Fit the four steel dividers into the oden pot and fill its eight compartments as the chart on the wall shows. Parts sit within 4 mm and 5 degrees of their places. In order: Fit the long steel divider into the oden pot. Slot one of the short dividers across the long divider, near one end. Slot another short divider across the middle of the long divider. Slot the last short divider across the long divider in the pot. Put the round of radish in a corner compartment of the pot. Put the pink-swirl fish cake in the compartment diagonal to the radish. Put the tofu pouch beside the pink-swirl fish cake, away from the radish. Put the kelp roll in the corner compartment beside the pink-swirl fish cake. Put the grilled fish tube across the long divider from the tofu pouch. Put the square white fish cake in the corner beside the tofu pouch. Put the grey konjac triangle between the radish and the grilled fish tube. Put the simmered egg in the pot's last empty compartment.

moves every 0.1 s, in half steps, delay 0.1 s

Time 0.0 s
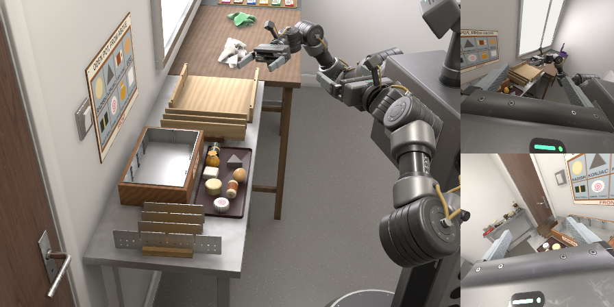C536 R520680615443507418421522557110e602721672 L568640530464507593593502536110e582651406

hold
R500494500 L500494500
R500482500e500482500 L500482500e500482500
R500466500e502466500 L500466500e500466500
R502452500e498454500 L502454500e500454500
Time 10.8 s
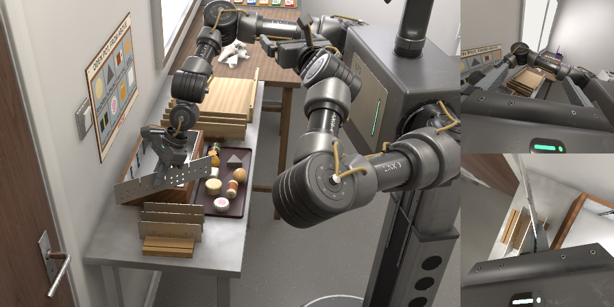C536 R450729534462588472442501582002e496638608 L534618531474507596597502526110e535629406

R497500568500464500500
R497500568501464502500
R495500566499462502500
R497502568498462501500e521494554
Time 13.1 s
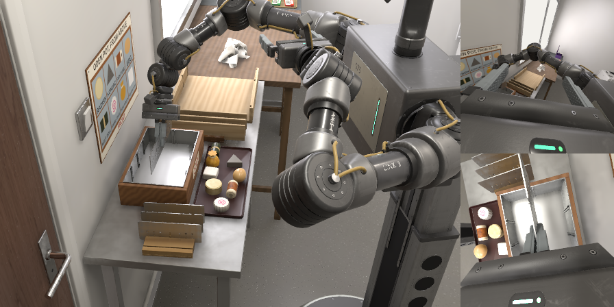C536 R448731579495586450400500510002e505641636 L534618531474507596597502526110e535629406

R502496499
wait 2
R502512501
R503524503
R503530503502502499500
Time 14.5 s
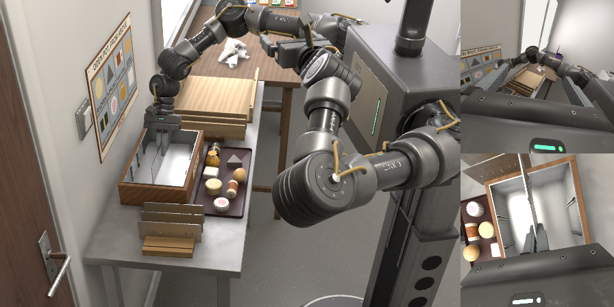C536 R448742580495589454401500510002e503647632 L534618531474507596597502526110e535629406

R500538500502500499500
R502538501
R502528499
R500516500
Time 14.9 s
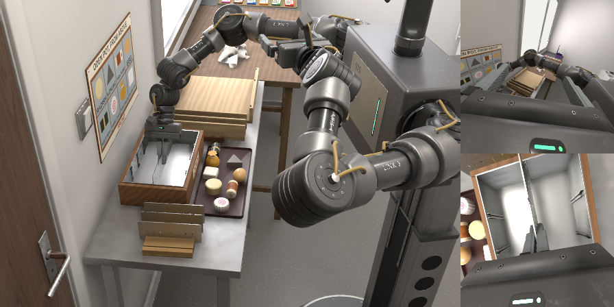C536 R448750580496589456401500510002e503653630 L534618532474507596597502526110e535629406

R500508500
hold
hold
hold
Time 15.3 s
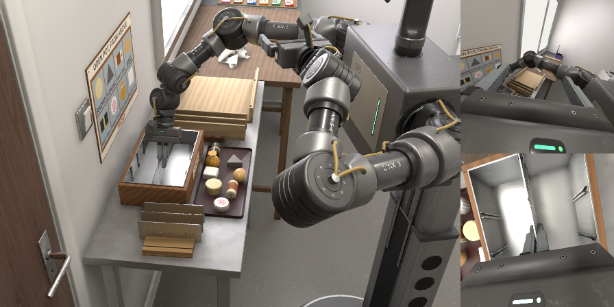C536 R448752580495589456401500510002e503654630 L534618531474507596597502526110e535629406

R502500499500500500512
hold
hold
hold
hold
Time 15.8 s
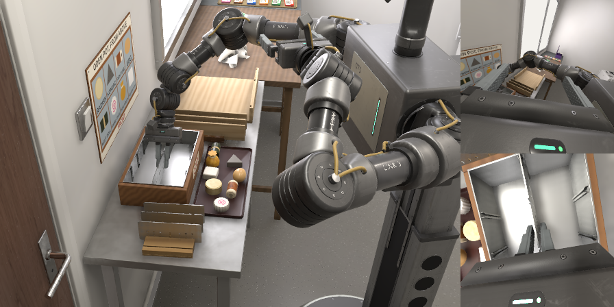C536 R448752580495589456401500510014e503654630 L534618531474507596597502526110e535629406

hold
hold
R500500500
R500498500
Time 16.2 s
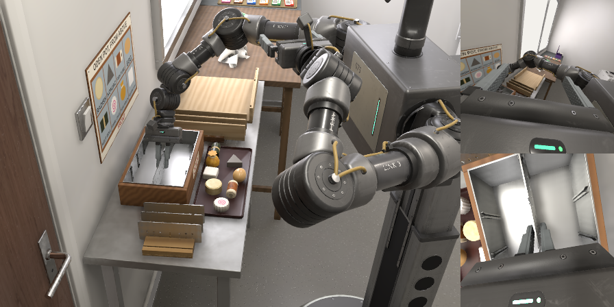C536 R448752580495589456401500510014e503654630 L534618531474507596597502526110e535629406

R500486500
R500468500
R500438500
R502420499500502500500
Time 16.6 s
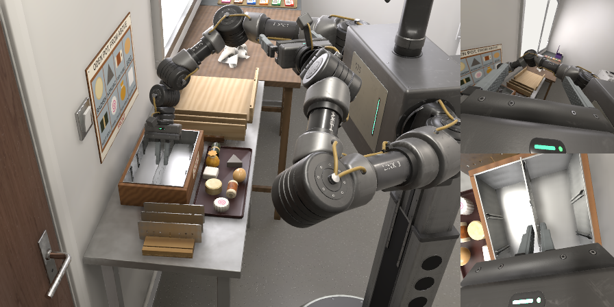C536 R448745580495589456401500510014e503650632 L534618531474507596597502526110e535629406

R503428491500516500500
R506448484500530500503
R508464477500536500500
R508474472500536500504
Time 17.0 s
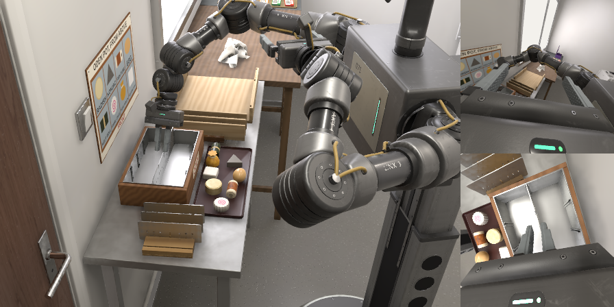C536 R449733577487589457404500528017e506643638 L534618531474507596597502526110e535629406

R512484463499536498500
R514490458499536498504
R518498451500536500500
R522500447500538500500
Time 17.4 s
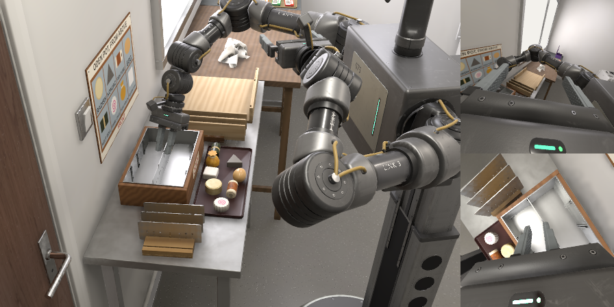C536 R452731568476590462415500553024e506643637 L534618531474507596597502526110e535629406

R518500451500538500500
R516500457500536500500
R515502460500536500500
R517502459500536500500e477496453
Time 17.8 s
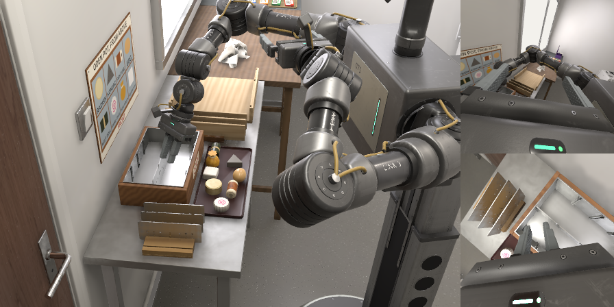C536 R456731558467590470433500574024e503644631 L534618531474507596597502526110e535629406

R518502457500538500500
R518500457500538500500
R520500454500538500500
R520502456500536500500
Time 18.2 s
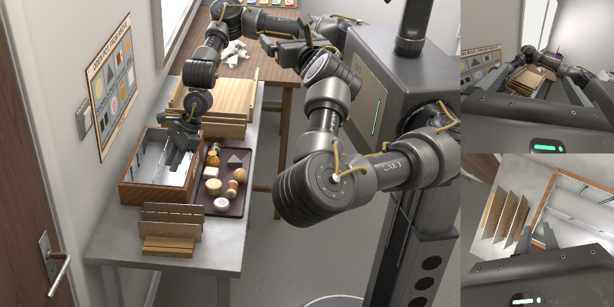C536 R460731549460589480456500590024e498644618 L534618531474507596597502526110e535629406

R518502457500536500500
R520502456500538500500
R520502454500538500500
R520500456500538500500
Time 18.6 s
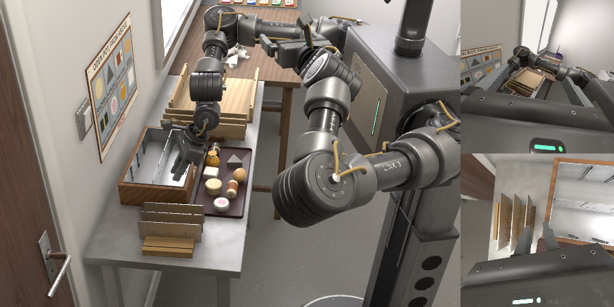C536 R464731540456589492482500598024e494644601 L534618531474507596597502526110e535629406

R519500461502534499500e495486407
R517500468502528499500e500476418
R512500478500520500500e504474443
R509502487500514500500e504482459
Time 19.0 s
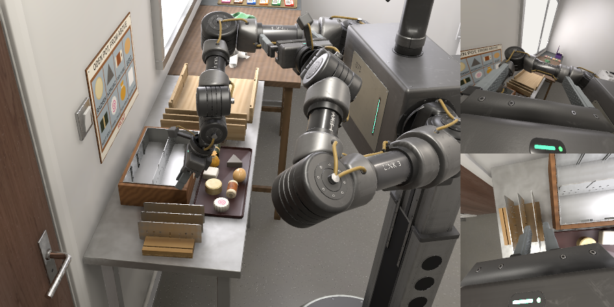C536 R468732533455590502503500600024e494641585 L534618531474507596597502526110e535629406

R502498493500508500500e504482478
R501500498e502488487
Re501494496
hold
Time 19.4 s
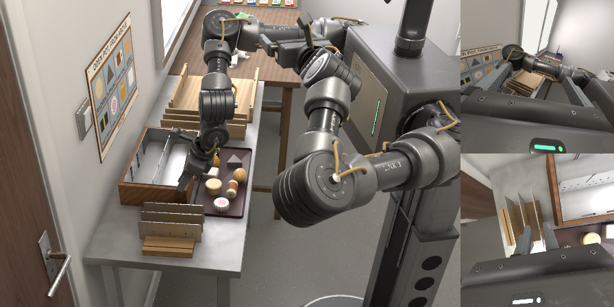C536 R468732532455589503506499600024e495638581 L534618531474507596597502526110e535629406

hold
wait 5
R501500502
hold
hold
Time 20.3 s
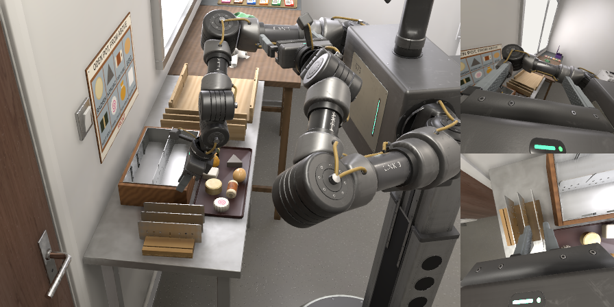C536 R468732532456590503506500600024e494638581 L534618531474507596597502526110e535629406

R500500500
R500502500
R499516498
R499534498
R501562498
R502586499
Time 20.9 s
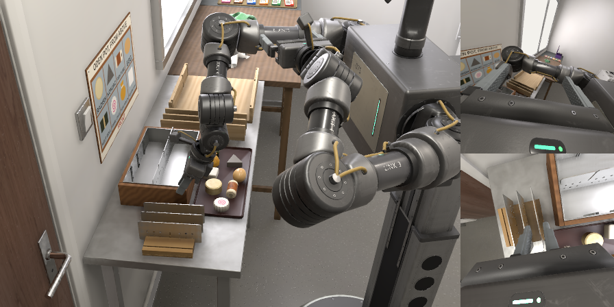C536 R468737531455589503506500600024e494644580 L534618531474507596597502526110e535629406

R502590499e501562489
R500576500e503552491
R502556499e504540493
R502538499
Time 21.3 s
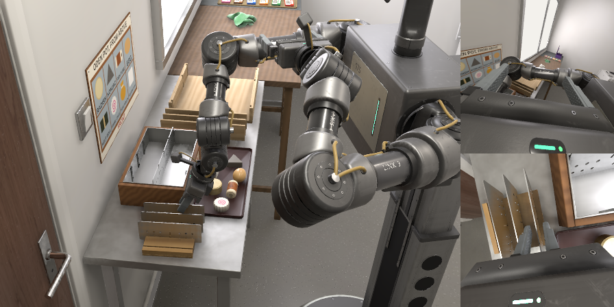C536 R468755531456590503506499600024e495656578 L534618531474507596597502526110e535629406

R500518500
R502508499
hold
R500500500500500500476
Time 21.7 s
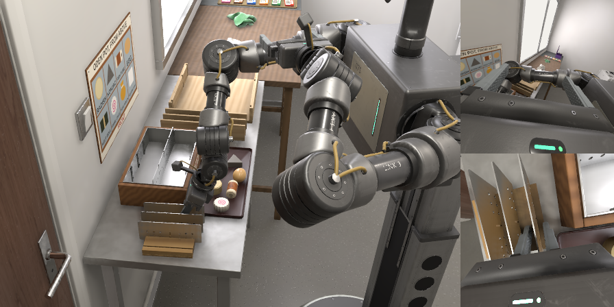C536 R468758531456590503506500600024e495658577 L534618531474507596597502526110e535629406

hold
hold
hold
hold
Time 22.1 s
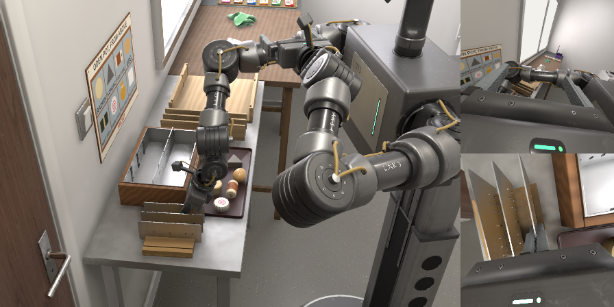C536 R468758531456590503506500600002e495658577 L534618531474507596597502526110e535629406

hold
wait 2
R501484502
R500464500
R500434500
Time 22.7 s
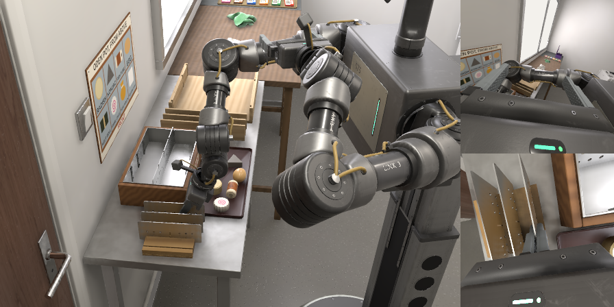C536 R468755531456590503506500600002e495655578 L534618531474507596597502526110e535629406

R501412504
R496410528499500498500
R492422555e495436560
R488442579499502496500e500446582
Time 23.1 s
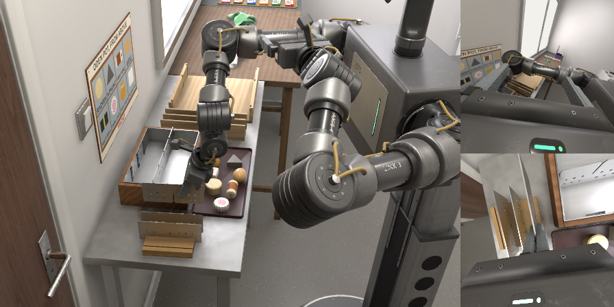C536 R467738537456590503506500600002e494642586 L534618531474507596597502526110e535629406

R485458594e505456593
R483468603499502496500e510470603
R485474603501502496500
R486484605501502496500
